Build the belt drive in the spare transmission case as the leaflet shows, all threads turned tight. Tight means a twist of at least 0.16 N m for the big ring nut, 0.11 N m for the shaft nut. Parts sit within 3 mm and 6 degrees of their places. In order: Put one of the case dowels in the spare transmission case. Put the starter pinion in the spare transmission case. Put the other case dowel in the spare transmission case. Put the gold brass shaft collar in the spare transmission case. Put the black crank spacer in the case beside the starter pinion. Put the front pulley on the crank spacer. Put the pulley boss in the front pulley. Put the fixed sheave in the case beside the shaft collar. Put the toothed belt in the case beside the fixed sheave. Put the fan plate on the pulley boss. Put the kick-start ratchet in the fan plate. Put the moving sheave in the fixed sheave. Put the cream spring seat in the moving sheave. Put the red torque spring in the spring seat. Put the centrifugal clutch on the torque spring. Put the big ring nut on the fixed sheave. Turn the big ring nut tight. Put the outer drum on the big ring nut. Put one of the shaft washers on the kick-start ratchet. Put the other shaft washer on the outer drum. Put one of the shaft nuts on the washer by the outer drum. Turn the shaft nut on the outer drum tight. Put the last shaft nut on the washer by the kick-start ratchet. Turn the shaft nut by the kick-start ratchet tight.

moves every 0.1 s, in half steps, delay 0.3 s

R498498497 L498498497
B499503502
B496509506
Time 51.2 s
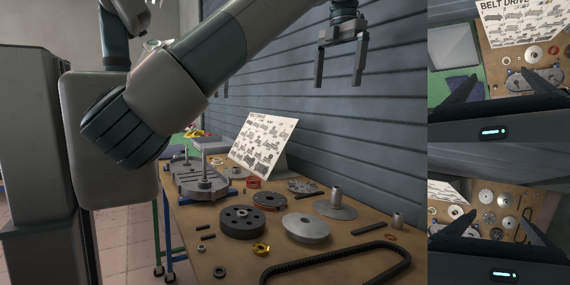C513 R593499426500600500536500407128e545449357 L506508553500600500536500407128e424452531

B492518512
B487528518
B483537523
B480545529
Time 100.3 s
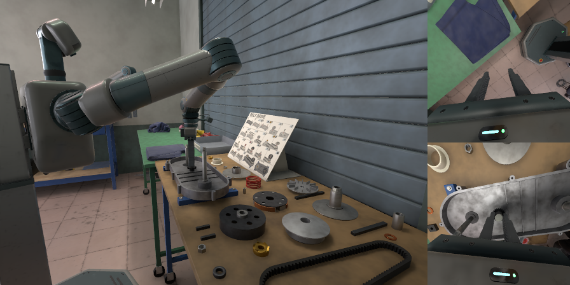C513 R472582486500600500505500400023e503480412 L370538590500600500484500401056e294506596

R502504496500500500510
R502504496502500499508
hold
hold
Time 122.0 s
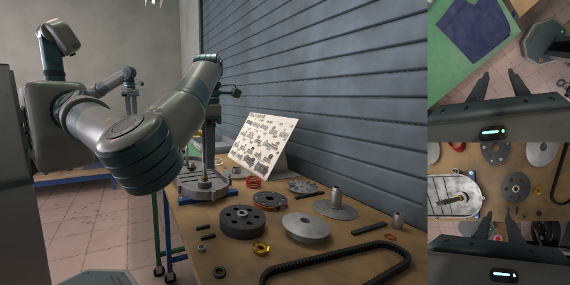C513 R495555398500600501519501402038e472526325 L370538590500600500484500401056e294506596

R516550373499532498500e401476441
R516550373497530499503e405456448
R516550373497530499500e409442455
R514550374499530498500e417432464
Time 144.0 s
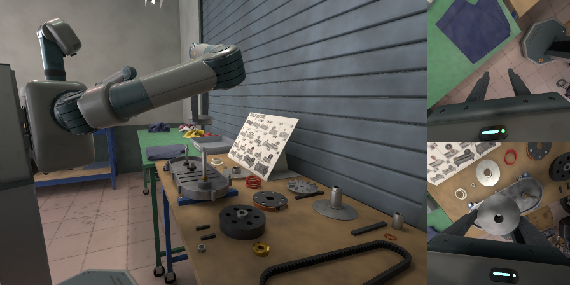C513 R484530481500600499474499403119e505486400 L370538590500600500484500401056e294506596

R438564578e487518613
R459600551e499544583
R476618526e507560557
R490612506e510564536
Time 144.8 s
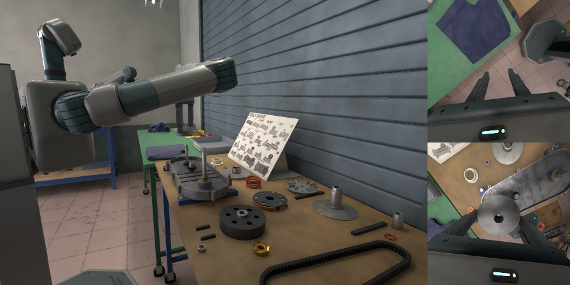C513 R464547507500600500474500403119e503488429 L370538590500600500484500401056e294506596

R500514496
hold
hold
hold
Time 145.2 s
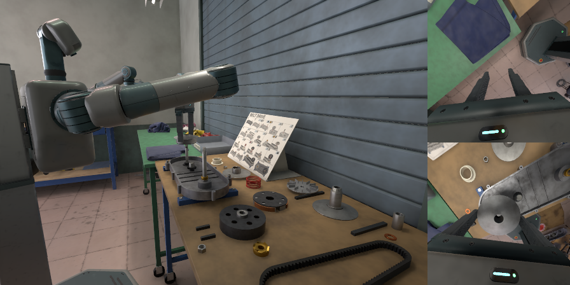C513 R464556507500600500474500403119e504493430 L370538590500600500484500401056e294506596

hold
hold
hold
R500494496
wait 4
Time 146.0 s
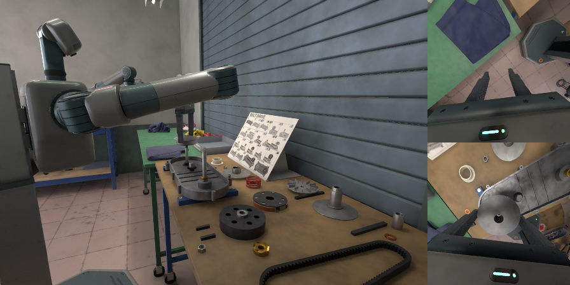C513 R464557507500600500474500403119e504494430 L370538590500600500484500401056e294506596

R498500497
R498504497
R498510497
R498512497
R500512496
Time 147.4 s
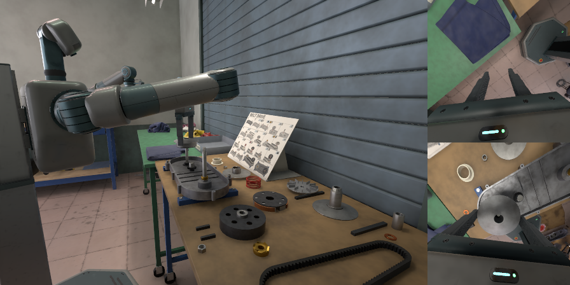C513 R464560507500600500474500403119e505496430 L370538590500600500484500401056e294506596

R500574496
R500582496
R500570496
R500550496e498530520
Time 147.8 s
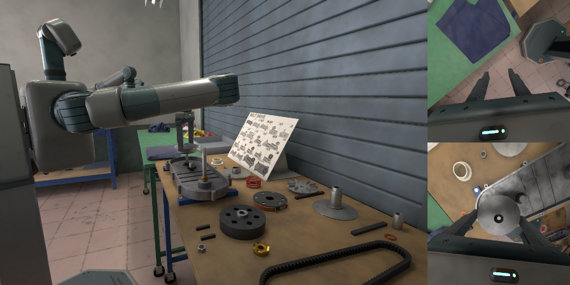C513 R464569507500600500474500403119e505500430 L370538590500600500484500401056e294506596

R500526496e497514518
Re495508522
hold
hold
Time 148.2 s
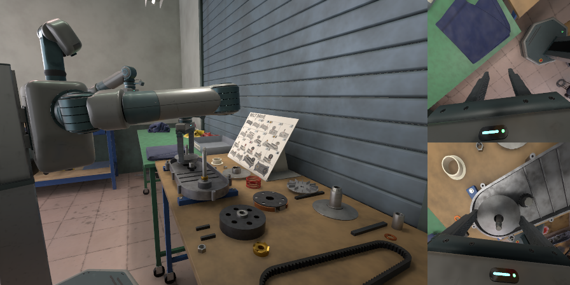C513 R464580507500600500474500403119e506507431 L370538590500600500484500401056e294506596

hold
R499504498500500500510
R499504498500500500507
hold
hold
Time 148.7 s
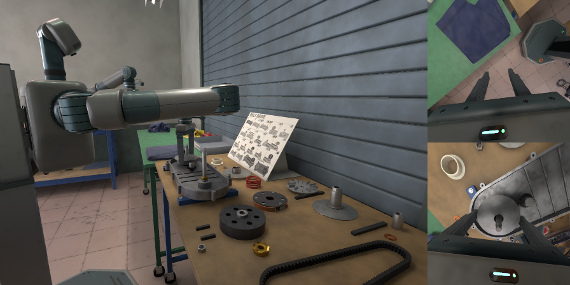C513 R464581507500600500474500403119e506508431 L370538590500600500484500401056e294506596

R500500496
hold
hold
hold
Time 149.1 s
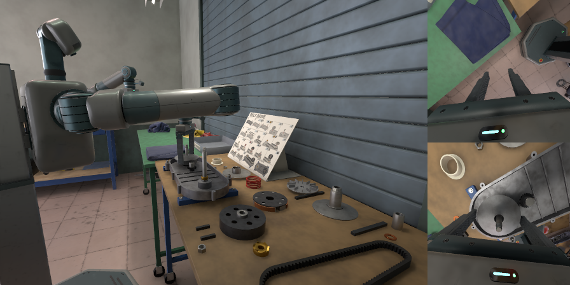C513 R464582507500600500474500403126e506508431 L370538590500600500484500401056e294506596

R501472497
R501442497
R501408497e489444516
R498394497
R498400497
R499420498
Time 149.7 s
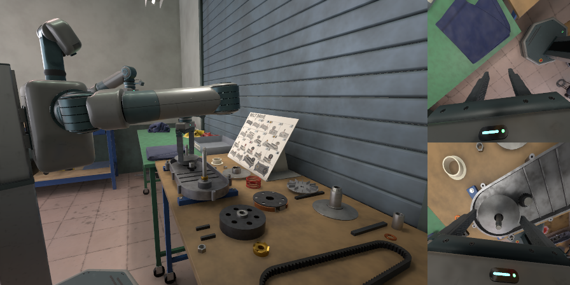C513 R464578507500600500474500403126e506506431 L370538590500600500484500401056e294506596

R501454497
R501478497
hold
hold
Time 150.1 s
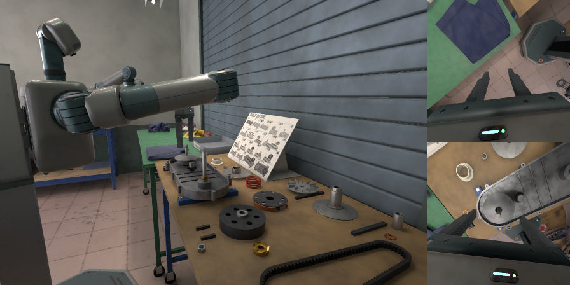C513 R464561507500600500474500403126e505496430 L370538590500600500484500401056e294506596

hold
B500499500
B500492500
B499479500
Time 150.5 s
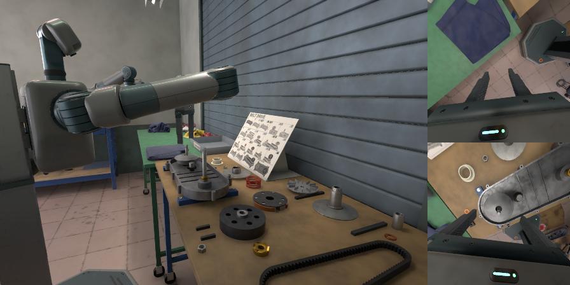C513 R464558507500600500474500403126e505494430 L370538590500600500484500401056e294506596

B498465500
B497453500
B497445500
B497441500
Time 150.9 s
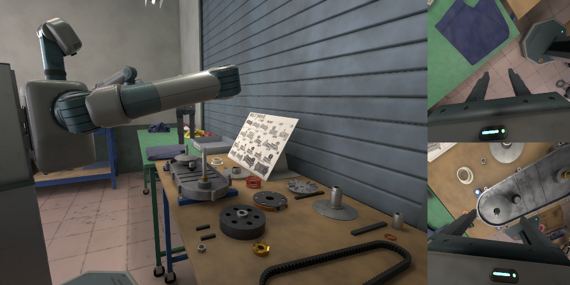C513 R467558504500600499474499403126e507494427 L373538586500600500484500401056e297506593

B497443500
B497449500
B498458500
B499470500
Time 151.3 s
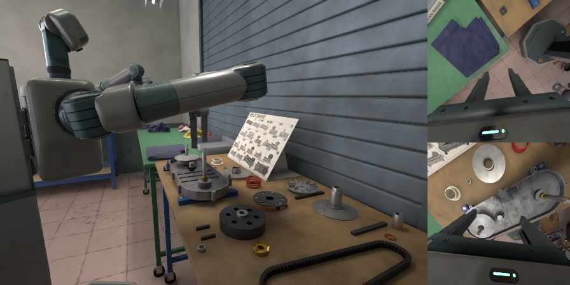C513 R484558484500600500474500403126e522494409 L390538566500600500484500401056e312505576

B499485499
hold
hold
hold
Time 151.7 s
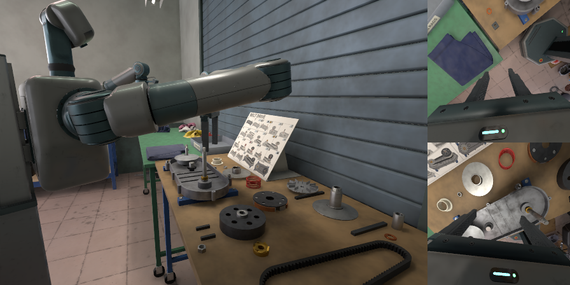C513 R494558472500600500474500403126e535494395 L400537554500600500484500401056e324506561

hold
hold
hold
hold
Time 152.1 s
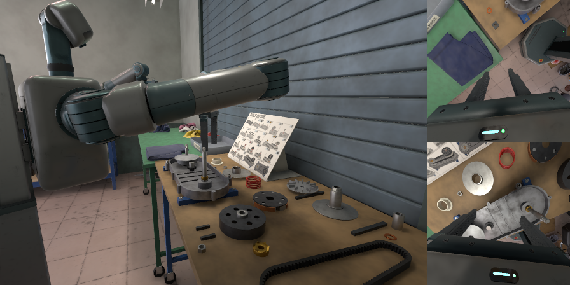C513 R494558472500600500474500403126e535494395 L400538555500600500484500401056e324506561

hold
hold
hold
hold
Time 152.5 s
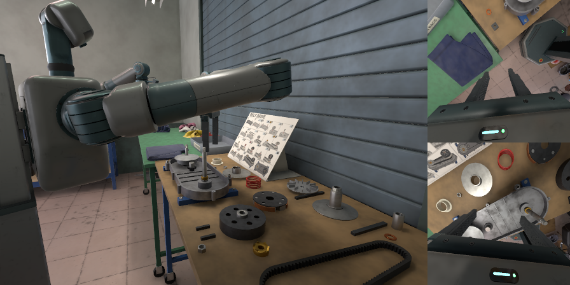C513 R495558471500600500474500403126e535494394 L401538554500600500483500401056e325506561

R524502481499500498496 L500500496
R547504466501498497489
R577506446500498496500
R598508433499498494492
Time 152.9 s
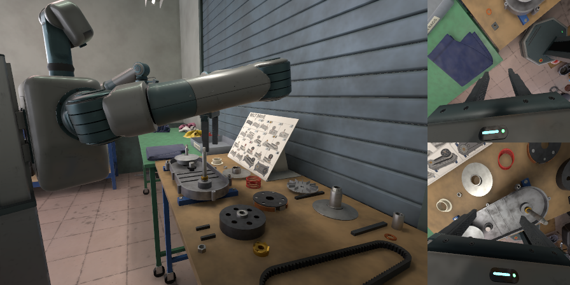C513 R495558471500600500474500403126e535494394 L401538554500600500484500401056e325506561

R610508426498498492500
R615508423499498491493e509514419
R614508421499498491500e506514421
R614508421499498491493e502512423
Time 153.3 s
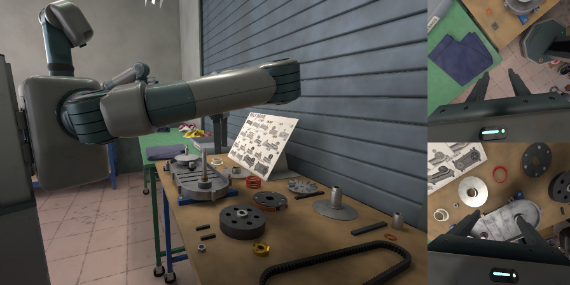C513 R508559463503600499475500403107e537497384 L401538554500600500483500401056e325506561

R614508421498498492500e500514434
R615508423498498492492e497512438
R616508422498498492500
R615508423498496489493
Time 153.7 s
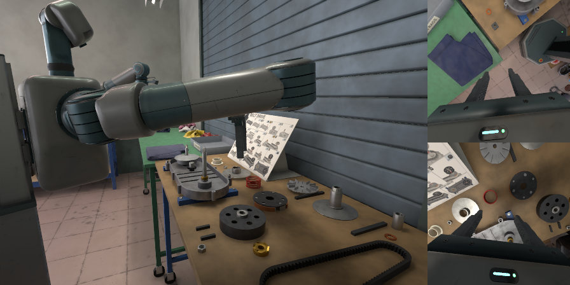C513 R525560451507600499476501403093e539499367 L401538554500600500483500401056e324506561

R616508422498496489500
R615508423498498489493
R615508423498498492500
R615510423498498492492
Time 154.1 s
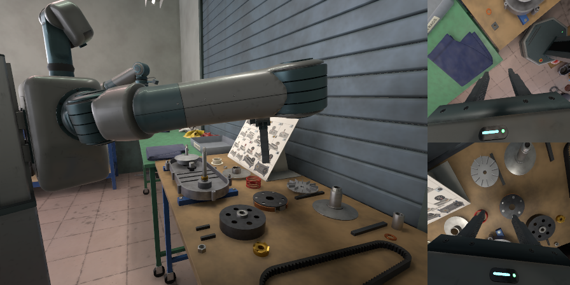C513 R548561437512599498478500402078e537502353 L401538554500600500483500401056e324506561

R615510423499498491500e494506475
R614510421499498491493
R614506421498498489500
R615508423498498489493
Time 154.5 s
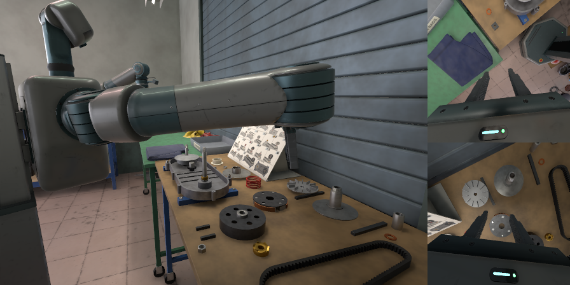C513 R567563424516599497480500402063e536505343 L401538554500600500483500401056e324506561

R615508423498498489500
R615510423499498491492
R615508423499496491500
R615508423498496489493
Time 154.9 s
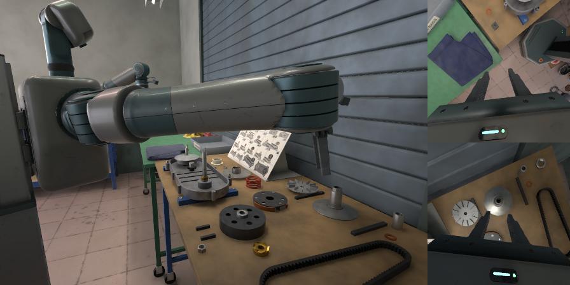C513 R585564413520598496481500402049e534506336 L401538554500600500483500401056e324506561

R616508425498498489500e509498527
R614512426498498489495
R602528433498498492500
R585548443498498492500
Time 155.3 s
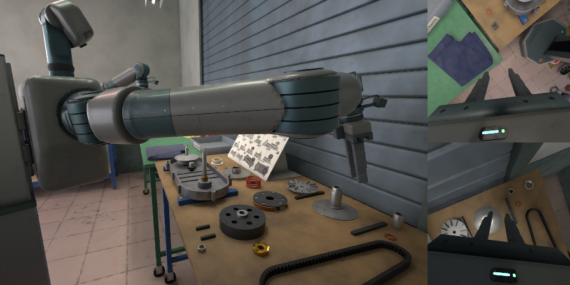C513 R604565400525597496483501402034e533508335 L401538554500600500483500401056e324506561

R555564464
R528566481
R509554495
R502538499
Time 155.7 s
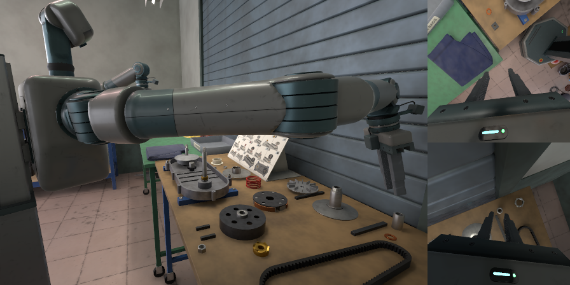C513 R624570387529596495484500401029e535509338 L401538554500600500483500401056e324506561

R500524500
R499516498
hold
hold
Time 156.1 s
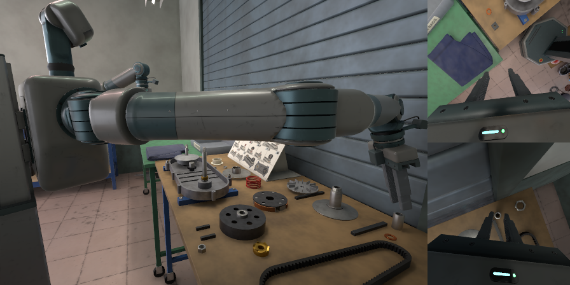C513 R626578386530595495484500401029e535513339 L401538554500600500483500401056e324506561

hold
R499502498
hold
R499504498
hold
R499504498
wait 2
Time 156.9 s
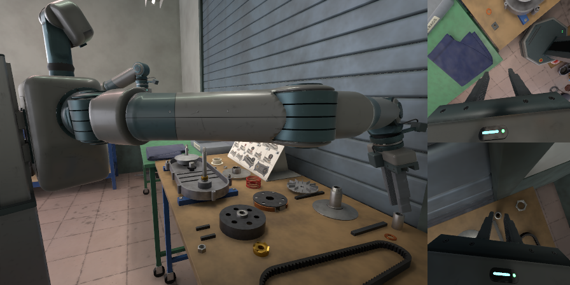C513 R626580386530595495484500401029e535513339 L401538554500600500483500401056e324506561

R499514498500500500508
R500526500
R499530498
R499526498
R499518498
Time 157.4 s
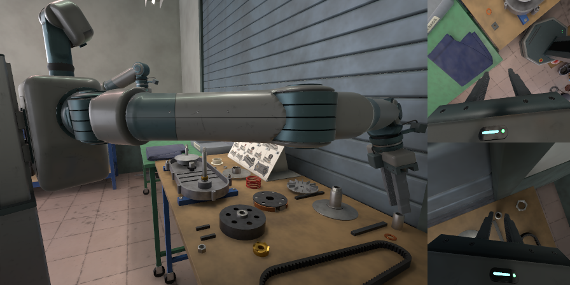C513 R626581386530595495484500401031e535514339 L401538554500600500483500401056e324506561

R501512497
hold
hold
hold
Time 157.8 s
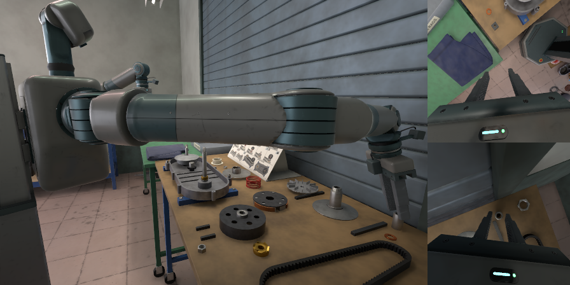C513 R626585387530595495484500401037e535515339 L401538554500600500483500401056e324506561

R498502497502500499462
hold
hold
hold
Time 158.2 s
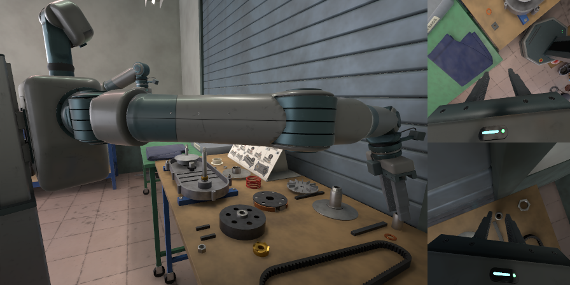C513 R626586386530595495484500401035e535515339 L401538554500600500483500401056e324506561

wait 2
R499474498
R497444499
R488408507
R473392517
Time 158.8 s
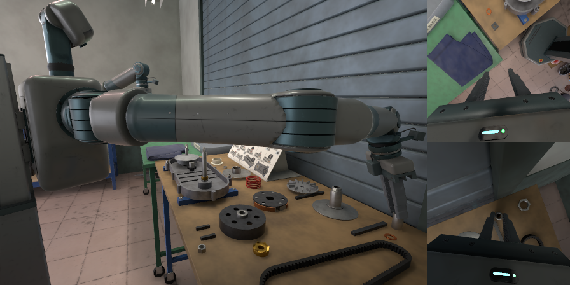C513 R626586386531595495484500401023e535516339 L401538554500600500483500401056e324506561

R445404536
R418430555e499468503
R402456569e500478504
R393472577e503482512
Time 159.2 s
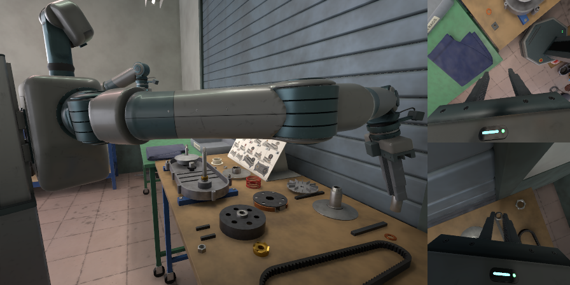C513 R624573388531595496484501401023e535511337 L401538554500600500483500401056e324506561

R389478579e506484522
R387482580
R386482582
R386482582
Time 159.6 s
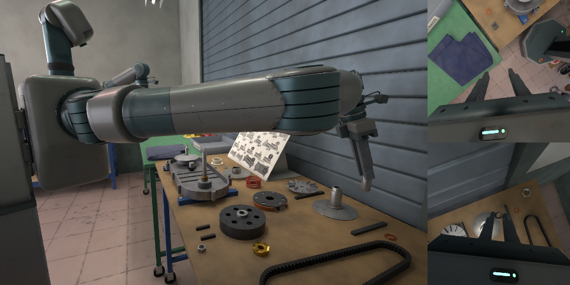C513 R607562401532595495484500401023e533507335 L401538554500600500484500401056e324506561

R386480582
R387480580
R387482580e516476572
R387482580e516474579
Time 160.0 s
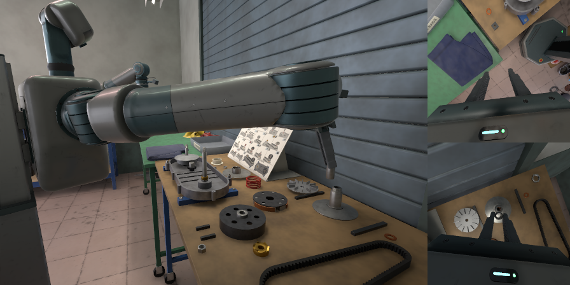C513 R588559415532595495484500401023e534505337 L401538554500600500483500401056e324506561

R386482582e515472589
R387480580e513472595
R387480580e510470601
R388480578
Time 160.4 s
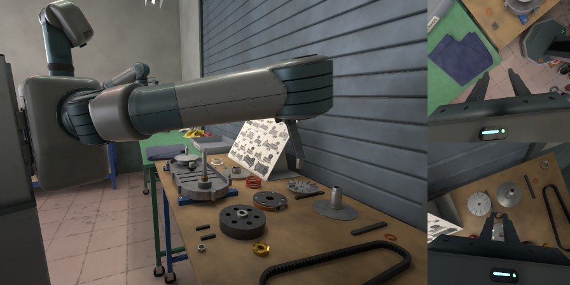C513 R569555429531595495484500401023e536502345 L401538554500600500483500401056e324506561

R388480578
R388480578
R389480579e491456623
R389480579e480442625
